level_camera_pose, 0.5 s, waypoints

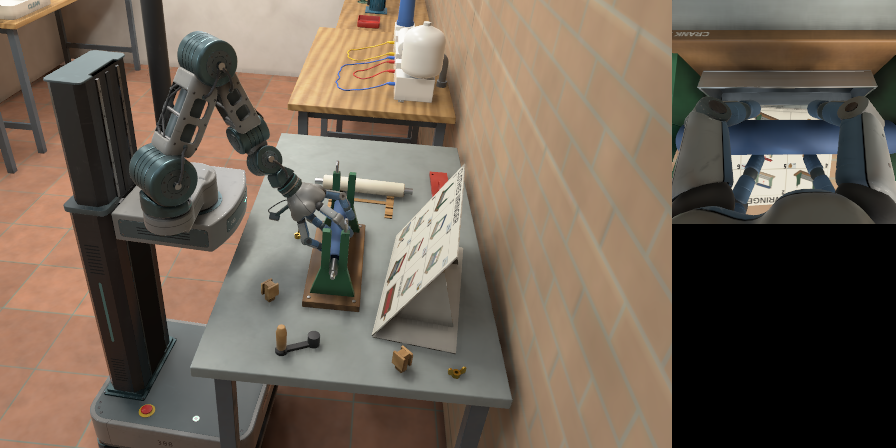R 47 819 1202, 71 70 -5, 55 -51 66, 88, tips 0 -54 157, 54 0 157, 0 54 157, -54 0 157. Base. Camera 1693, 3 55 83, 100 -5 0
R512705550571570495555449566088t500500500i500500500m500500500r500500500 B500500500

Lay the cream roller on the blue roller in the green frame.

R511691553571570494556450566087
